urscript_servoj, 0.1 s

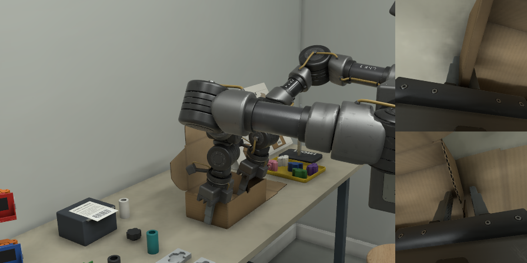R joints 101 6 -124 92 -56 -10 -4, 595 -84 21, 34 0 -94, 0 -100 0, 34. L joints 98 15 -119 95 -60 -8 -11, 578 135 17, 24 0 -97, 0 -100 0, 9. Torso joints 674. Base. Camera -123 1111 607, 58 -77 -27, -80 -60 -3
servoj([1.7600, 0.1078, -2.1610, 1.6110, -0.9697, -0.1768, -0.0776]) # right
rq_move(175) # right
servoj([1.7137, 0.2674, -2.0683, 1.6644, -1.0543, -0.1466, -0.1843]) # left
rq_move(234) # left
set_torso([0.674])
set_base([0.000, 0.000, 0.0000])

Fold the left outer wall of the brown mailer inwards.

servoj([1.8199, 0.1231, -2.1323, 1.6844, -1.0095, -0.1558, -0.0291]) # right
servoj([1.7115, 0.2621, -2.0711, 1.6588, -1.0570, -0.1463, -0.1844]) # left
rq_move(244) # left
set_base([0.000, 0.000, -0.0001])
